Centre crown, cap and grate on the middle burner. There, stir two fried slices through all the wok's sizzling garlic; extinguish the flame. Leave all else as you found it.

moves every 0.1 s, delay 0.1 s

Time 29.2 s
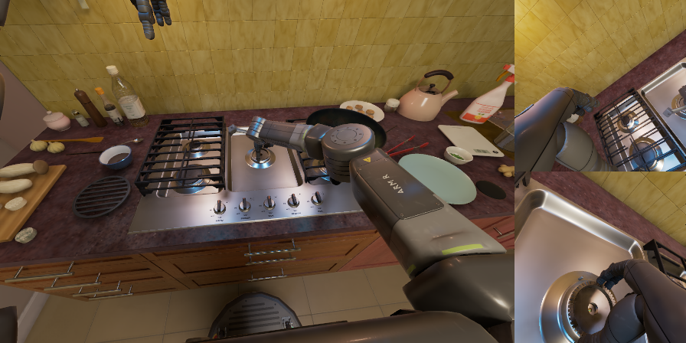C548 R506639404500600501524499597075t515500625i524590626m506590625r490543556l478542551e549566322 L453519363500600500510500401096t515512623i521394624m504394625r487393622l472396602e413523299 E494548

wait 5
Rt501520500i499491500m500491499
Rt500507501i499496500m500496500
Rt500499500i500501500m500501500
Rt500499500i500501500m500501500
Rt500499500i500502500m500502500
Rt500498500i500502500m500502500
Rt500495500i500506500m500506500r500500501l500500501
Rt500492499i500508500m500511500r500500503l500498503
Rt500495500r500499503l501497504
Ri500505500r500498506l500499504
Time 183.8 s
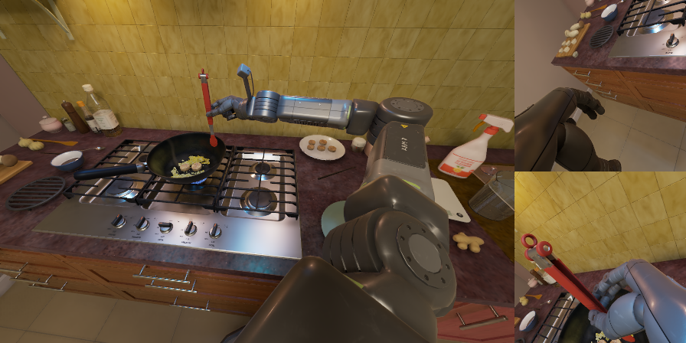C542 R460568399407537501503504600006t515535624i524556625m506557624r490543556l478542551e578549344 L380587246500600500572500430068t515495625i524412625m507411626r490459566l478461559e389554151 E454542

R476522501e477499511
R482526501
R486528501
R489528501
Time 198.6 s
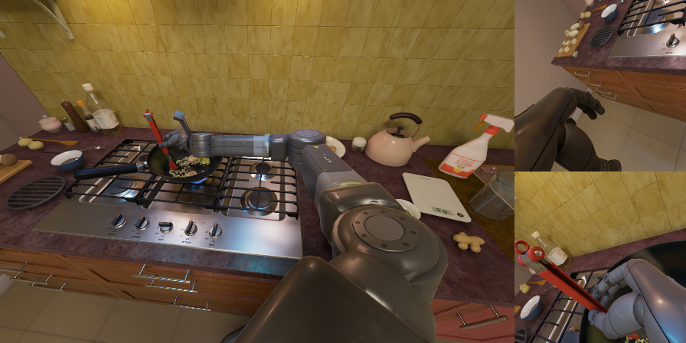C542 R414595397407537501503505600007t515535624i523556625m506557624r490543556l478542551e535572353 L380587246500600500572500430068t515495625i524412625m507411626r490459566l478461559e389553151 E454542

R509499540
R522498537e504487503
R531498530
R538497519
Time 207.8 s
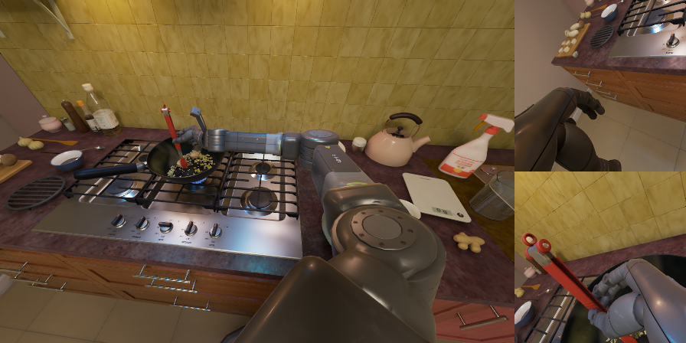C542 R427596403407537501503505600006t516536624i524557626m506557624r490543556l478542551e543573353 L380587246500600500572500430068t515495625i524412625m507411626r490459566l478461559e389553151 E454542

R538499483
R526498475
R514499475
R504499483
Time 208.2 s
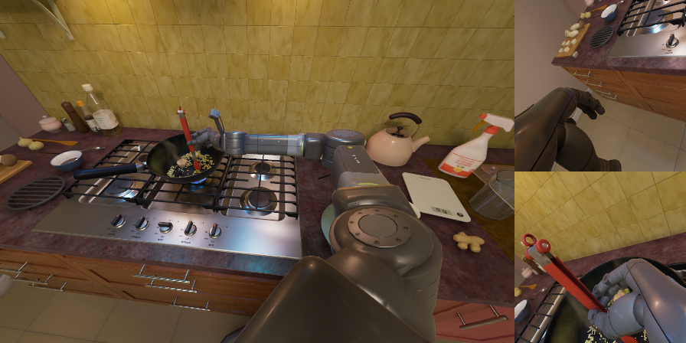C542 R440595397407537501503505600006t516536624i524557626m506557624r490543556l478542551e557571351 L380586246500600500572500430068t515495625i524412625m507411626r490459566l478461559e388553151 E454542

R500499493t501514495i498491496
hold
hold
hold
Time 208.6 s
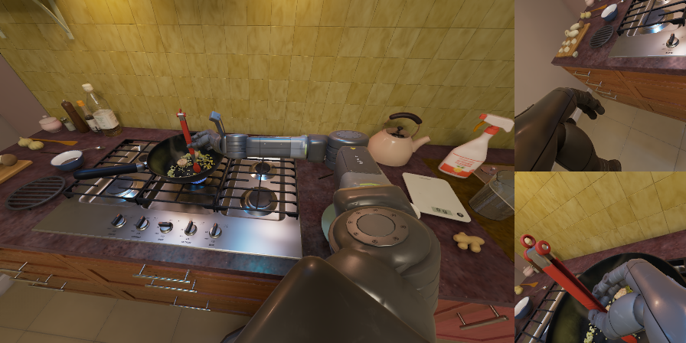C542 R440595394407537501503505600006t515535624i524556625m506557624r490543556l478542551e560572350 L380586246500600500572500430068t515495625i524412625m507411626r490459566l478461559e389553151 E454542

hold
hold
hold
hold
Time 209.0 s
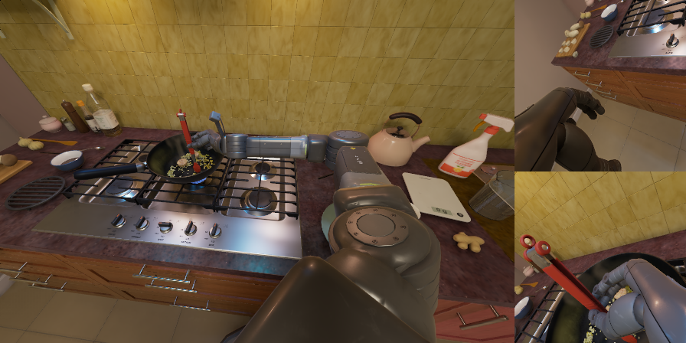C542 R440595394407537501503505600006t515535624i524556625m506557624r490543556l478542551e560571350 L380586246500600500572500430068t515495625i524412625m507411626r490459566l478461559e389553151 E454542

hold
hold
hold
hold
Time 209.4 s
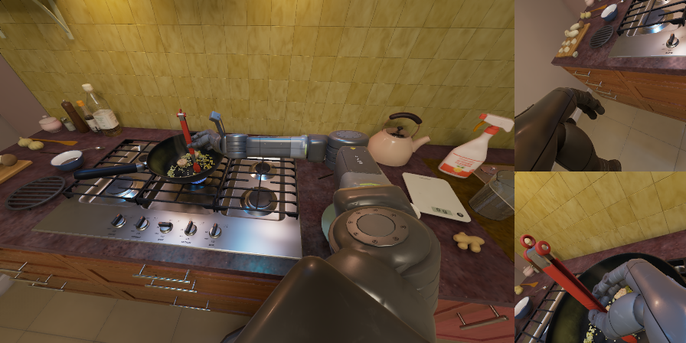C542 R440595394407537501503505600006t515535624i524556625m506557624r490543556l478542551e560571350 L380586246500600500572500430068t515495625i524412625m507411626r490459566l478461559e389553151 E454542

hold
R507499501
R515499502
R522499497
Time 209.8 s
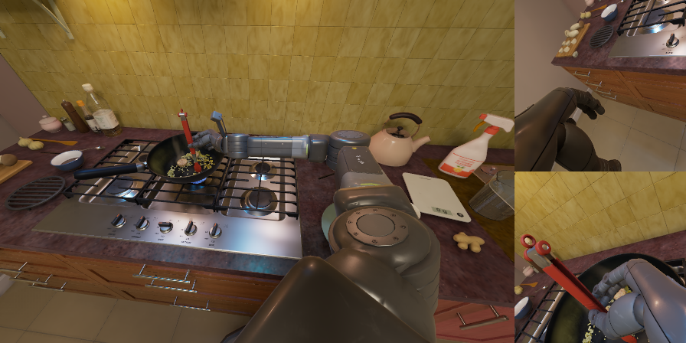C542 R442595395407537501503505600006t515535624i524556625m506557624r490543556l478542551e561571350 L380587246500600500572500430068t515495625i524412625m507411626r490459566l478461559e389553151 E454542

R524498488e523491493
R518497477e518491494
R507496470m500493496
R493497470
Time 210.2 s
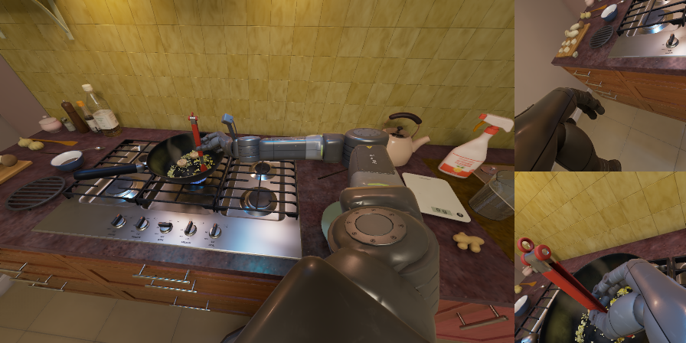C542 R450595390407537501503505600006t515535624i524556625m506558625r490543556l478542551e569568347 L380586246500600500572500430068t515495625i524412625m507411626r490459566l478461559e389553151 E454542

R482498474
R474499479
R471500486
R473500498499500500500t505515495i498494498
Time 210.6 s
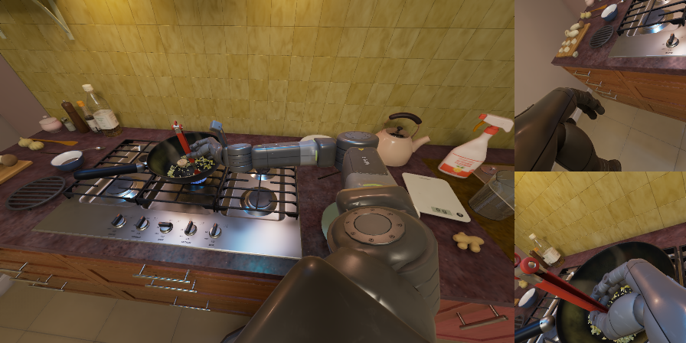C542 R442595378407537501503505600006t513535624i524555624m506558624r490543556l478542551e565571349 L380587246500600500572500430068t515495625i524412625m507411626r490459566l478461559e389553151 E454542

R478501510
R488501521
R495501529e491496503
R496500531
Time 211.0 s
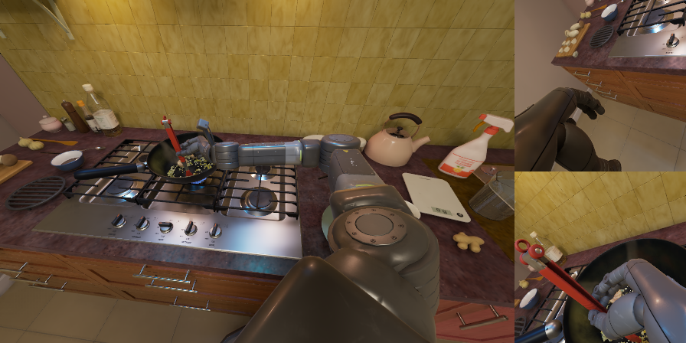C542 R434596384407537501503506600006t516535624i523556625m506556623r490543556l478542551e556574351 L380587246500600500572500430068t515495625i524412625m507411626r490459566l478461559e389553151 E454542

R492498526
R485499506
R481499486
R484498473
